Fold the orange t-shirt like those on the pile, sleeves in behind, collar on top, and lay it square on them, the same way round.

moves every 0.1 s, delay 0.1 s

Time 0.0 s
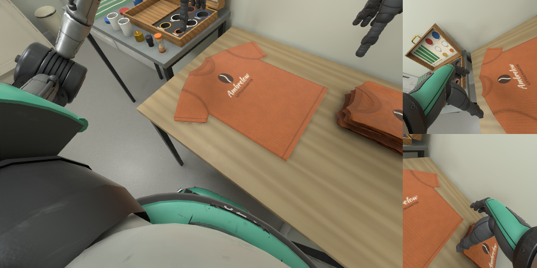C563 R583552337499600500540500592096t515488623i521606624m504606625r487607622l472604602e611544248 L492554369500600500460500408096t515512623i521394624m504394625r487393622l472396602e419553316 E524556

hold
E490498
E465492
E436485
E415480
E416480
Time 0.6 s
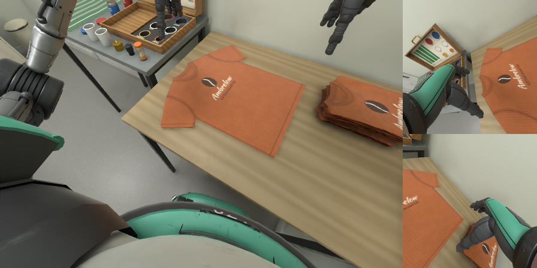C562 R566553348499600500526500597096t515488623i521606624m504606625r487607622l472604602e607544264 L471554366500600500474500403096t515512623i521394624m504394625r487393622l472396602e407554302 E515554

E439486
hold
hold
hold
hold
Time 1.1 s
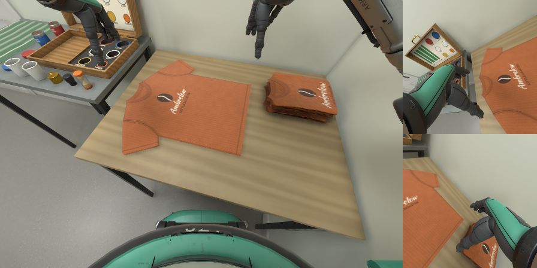C559 R535554360499600500500500600096t515488623i521606624m504606625r487607622l472604602e596545290 L438555353500600500500500400096t515512623i521394624m504394625r487393622l472396602e392555275 E500550

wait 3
B500505497
B500514490
B500526482
B500537474
B501547468
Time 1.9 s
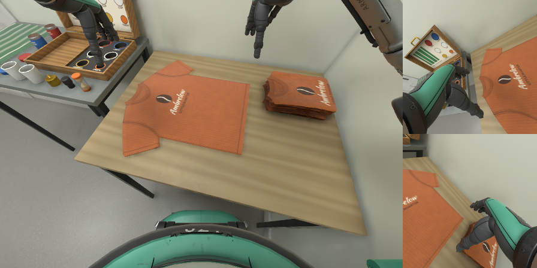C559 R534554360499600500500500600096t515488623i521606624m504606625r487607622l472604602e594545290 L438555353500600500500500400096t515512623i521394624m504394625r487393622l472396602e391555275 E500550

B502553464
B502557461
B501558460
B501556461
B501551464
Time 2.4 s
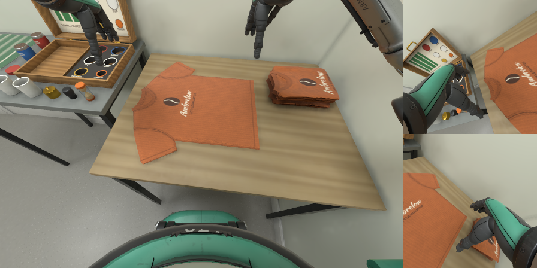C559 R535554360499600500500500600096t515488623i521606624m504606625r487607622l472604602e596545290 L438555353500600500500500400096t515512623i521394624m504394625r487393622l472396602e392555275 E500550

B501544469
B501535476
B501524483
R503500500 L503499500 B500512491
hold
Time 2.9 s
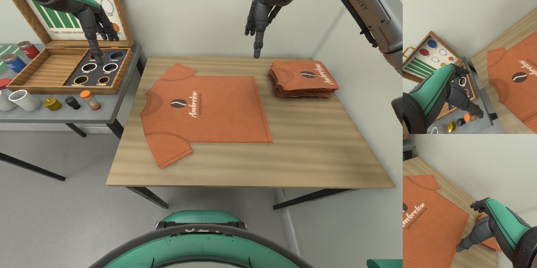C559 R535553360500600500500500600096t515488623i521606624m504606625r487607622l472604602e597545290 L438555353501600500500500400096t515512623i521394624m504394625r487393622l472396602e393555275 E500550

hold
hold
hold
hold
R502507497t500504501i500497501m500496500r500496500l500497502 L501507498t500497501i500503501m500504500r500504500l500503502
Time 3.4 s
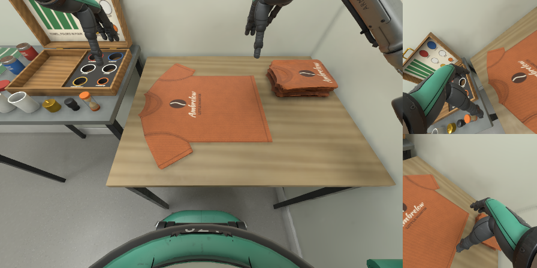C559 R535553360499600500500500600096t515488623i521606624m504606625r487607622l472604602e595545290 L438555353500600500500500400096t515512623i521394624m504394625r487393622l472396602e392555275 E500550

R507515493t500509501i500491501m500491500r500491500l500493504 L504515495t500491501i500509501m500509500r500510500l500507504
R510522490t500511501i500489501m500488500r500488500l500491504 L506521492t500488501i500511501m500512500r500512500l500509504
R510525488t500513500i500488500m500488500r500488500l501491504 L506523492t500488500i500512500m500512500r500512500l501510504
R511528487t500512500i500489500m500488500r500488500l501492503 L505527491t500489500i500511500m500512500r500512500l501508503
R511530487t500511500i500489500m500489500r500489500l500491502 L505530491t500489500i500511500m500511500r500511500l500509502
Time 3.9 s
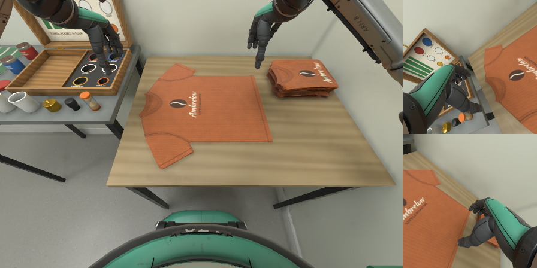C559 R538562357499600500500500600078t515501624i521593626m504594625r488594622l472595607e601549285 L440563351500600500500500400078t515499624i521407626m504407625r488406622l472406607e391558271 E500550

R512532486t500512500i500494500m500496500r500494500 L507532490t500488500i500505500m500503500r500505500l500506501
R513533485t500502500i500499500m500499500r500499500l500498500 L507532490t500499500i500501500m500501500
R514534484t500505500i500497500m500498500r500499500l500499500 L508533489t500495500i500503500m500503500r500501500l500501500
R514535484t501518497i500489499m500493499 L508534489t501481497i500512499m500508499
R514535485500499499500t500502500i500498500m500499500 L507534489t500497500i500502500m500501500
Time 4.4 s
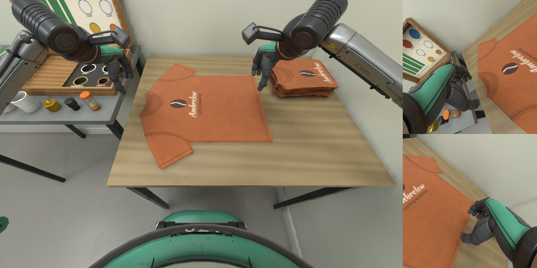C559 R544579350499600500500500600056t515513624i521583626m504584625r488584622l472586609e610553273 L443580345501600500500500400057t515488625i521417626m504416625r488416622l473415609e389563263 E500550

R513534485t500493500i500503500m500501500 L506533490t500507500i500497500m500499500
R513533486 L507532490
R512531486t500494500 L507531490
R512529487 L506529491
R510527488 L505526492
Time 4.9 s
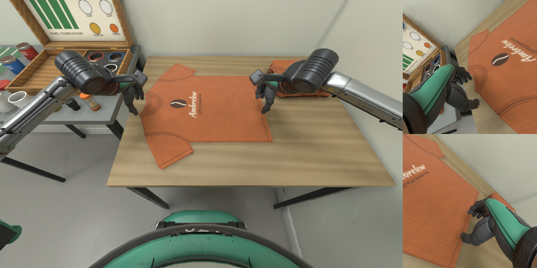C559 R551596342500600500499500600055t515513624i521582625m504583625r488583622l472585609e617554262 L447597340501600500500500400055t515488624i521418625m504418625r488417622l473415609e388568256 E500550

R509523490 L505522493
R507518492 L504518494
R505511495 L503511496
hold
hold
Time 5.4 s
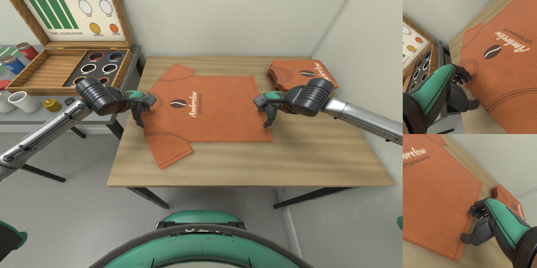C559 R556607338500600500499500600055t515512624i521582625m504583625r488583622l472585609e620554255 L449608337501600500500500400056t515489624i521418625m504418625r488417622l473415609e388571252 E500550

hold
R500502500 L501502500e499498502
R500504500 L502504500
R501507500 L503506499
R501508500 L504507499
R501508499 L505509499
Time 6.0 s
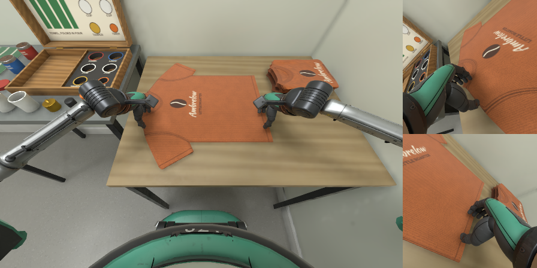C559 R556609337500600500499500600055t515512624i521582625m504583625r488583622l472585609e620554255 L450609337501600500500500400056t515489624i521418625m504418625r488417622l473415609e388571253 E500550

R501507500 L505508499
R501507500 L504507499
R501506500 L503506499
hold
R500501500
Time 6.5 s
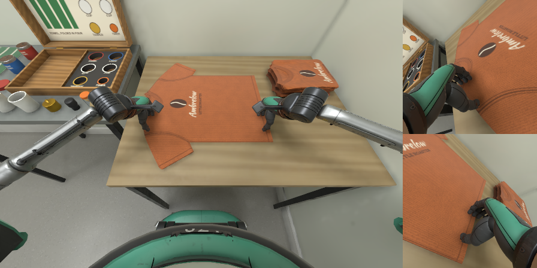C559 R556613337500600500499500600055t515512624i521582625m504583625r488583622l472585609e620555255 L452613336501600500500500400056t515489624i521418625m504418625r488417622l473415609e390573252 E500550

hold
Rm500499500
Ri500501500 L500500500
hold
R500502499 L500501500
R500503500 L500503500
R500504500t500499501m500500501
hold
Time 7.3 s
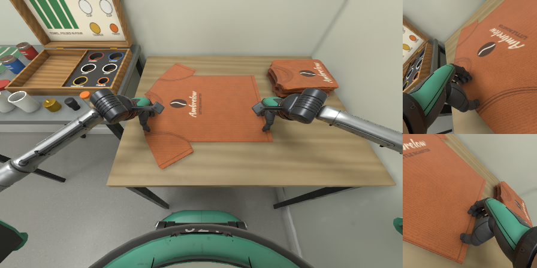C559 R556613338500600501499499600056t515511624i521582625m504582625r488583622l472585609e620555255 L453614336501600500500500400056t515489624i521418625m504418625r488417622l473415609e390573252 E500550

L500502500
hold
Ri500501500
Rt499499500 Lm500500501
Ri500499500m500499500r500496500l500496500 Lt500495500i500502500m500501500r500505500l500505500
R500503499t501512498i500493499m500496499r500493500l500493500 Lt500487499i500506500m500503500r500506500l500506500
R500502499t502527494i500486498m500492498 Lt501474496i500514499m500507499r500505500
Rt504542487i499477496m500487497r500495500l500496500 Lt503461488i499522496m500512498r500504500l500504500
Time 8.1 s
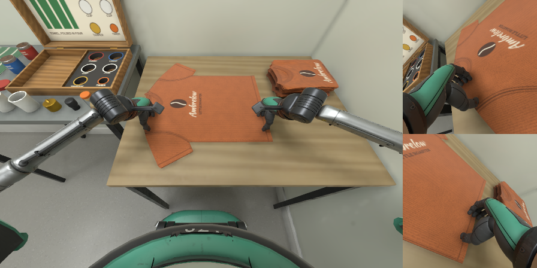C559 R556613338500600500500500600046t515517624i521578625m504579625r488578622l472580609e620555255 L453614336501600500500500400045t515480624i521421625m504419625r488422622l472420609e390573252 E500550

Rt503535487i499479495m500486497r500494500l500494500 Lt503468488i499521495m500513497r500506500l500506500
Rt501515495i500487497m500489499r500491500l500491500 L500502499t501487495i500513497m500510499r500509500l500509500
Rt500501501i500493499r500491500l500491500 Lt500501502i500506499r500509500l500508500
Rt499494503i500497500m500500501r500496500l500496500 Lt499508504i500502500m500501501r500504500l500503500
Rt498482506i500505501m500506502r500503500l500503500 Lt498519507i500494502m500495502r500497500l500497500
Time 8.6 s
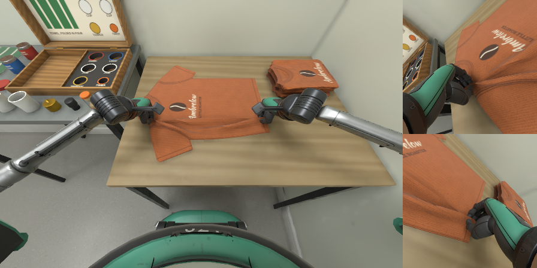C559 R556613337500600500500500600000t518548617i520562623m504564623r488567622l472569609e620555255 L453614336501600500500500400001t517452617i520438623m504435623r488432622l472431609e390573252 E500550

Rt497475507i501511502m500509502r500507500l500507500 Lt498525507i501489502m500493502r500494500l500494500
Rt498477505i501512502m500508502r500506500 Lt498522505i501488502m500492502r500495500l500495500
Rt499482503i501510502m500506502 Lt499518502i501490501m500494501
Rt499488501i500507501m500504501 Lt499516502i500493501m500496501r500499500
Rt500492501i500505501m500503501 Lt500514501m500497501
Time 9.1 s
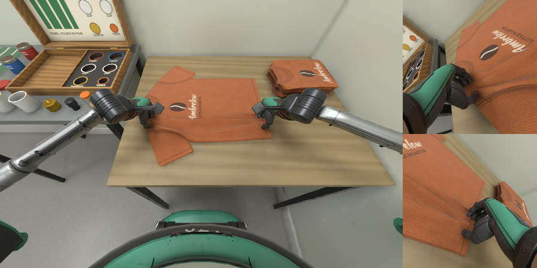C559 R556613338500600501499499600038t515520624i521573625m504573625r488573622l472575609e620555255 L453614336501600500500500400035t515476624i521426625m504427625r488427622l472425609e390573252 E500550

Rt500501500i500499500m500499500r500498500l500498500 Lt500505501i500501500m500501500r500502500l500502500
Rt501517498i500493499m500497499r500495500l500495500 Lt501494500i500503500r500504500l500504500
Rt503534491i499484496m500492498 Lt502479496i500511498m500505499r500504500
Rt505544482i499478493m500488496r500497500 L500503500500499501500t504466488i499518495m500508497
Rt504531486i500482494m500489497r500496500l501496500 Lt504462483i499521494m500512497r500503500l500503500
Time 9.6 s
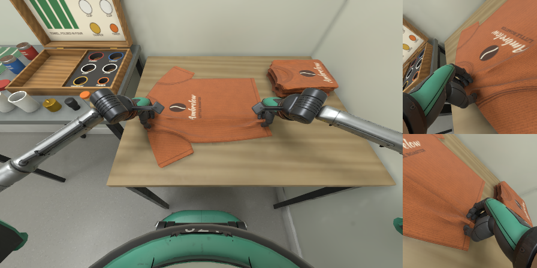C559 R556613337500600500499500600010t516540620i520563623m504568624r488569622l472571609e620555255 L453614336501600500500500400021t516466622i521431624m504430624r488430622l472428609e390573253 E500550

Rt501511496i500490498m500493499r500494500l501495500 L500501500500500500500t502480490i499513496r500504500l500505500
Rt500504500i500493499m500497501l500495500 Lt500495499i500507499m500504500r500505500l500505500
Rt499499502i500494500m500498501r500495500l500495500 Lt500500501i500506499r500505500l500505500
Rt499497502i500495499r500496500l500495500 Lt499504503i500505500m500501501r500504500l500504500
Rt499496502i500496499m500498500r500496500l500496500 Lr500503500l500503500
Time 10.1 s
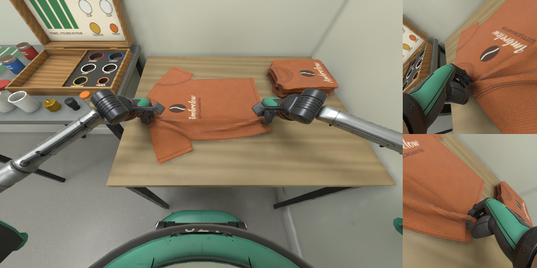C559 R556613337500600500499500600001t517545620i521561624m504562624r488562622l472563609e620555255 L453614336500600500501500400000t517452618i521438624m504438623r488437622l472435609e390573252 E500550

Rt499495502i500498500r500497500l500497500 Lt499503502r500503500l500502500
Rt500502500i500496500m500498500 Lt501492497i500508497m500504499l500502500
Rt501511496i499493498m500496499 Lt501488495i500509497m500505499r500502500
Rt503522489i499487495m500492498r500499500l500499500 Lt503478488i500515494m500508497l500502500
Rt504526486i499484493m501491497r500498500l500498500 Lt504473484i499519492m501509496r500501500
